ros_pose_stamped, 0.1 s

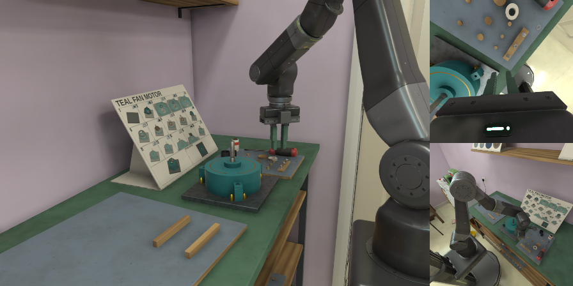R 396 -312 109, 0 1 -100, -81 -59 0, 20. Base. Camera 187 648 403, 39 -88 -28, -92 -40 -3
pose: {position: {x: 0.3957, y: -0.3121, z: 0.1086}, orientation: {x: -0.892, y: 0.452, z: 0.001, w: 0.003}}
gripper: {position: 0.0199}
base: {forward: 0.0000, left: 0.0000, turn_left: 0.000}

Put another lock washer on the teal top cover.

pose: {position: {x: 0.3820, y: -0.3688, z: 0.0988}, orientation: {x: -0.900, y: 0.437, z: -0.001, w: -0.001}}
base: {forward: -0.0001, left: 0.0000, turn_left: 0.000}
